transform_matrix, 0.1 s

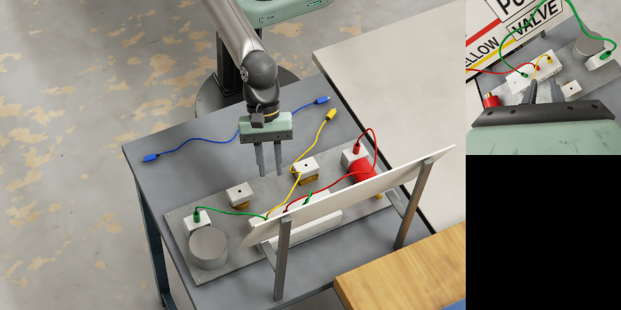R 717 -298 162, 56 -11 -82, -39 -91 -15, 26. Camera 1526 -732 1566, -52 22 -83, 40 92 0
matrix: 0.729 -0.392 0.562 0.717 -0.405 -0.908 -0.109 -0.298 0.553 -0.148 -0.820 0.162; gripper: 0.026

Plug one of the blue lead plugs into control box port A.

matrix: 0.724 -0.533 0.438 0.682 -0.576 -0.816 -0.042 -0.263 0.381 -0.222 -0.898 0.175
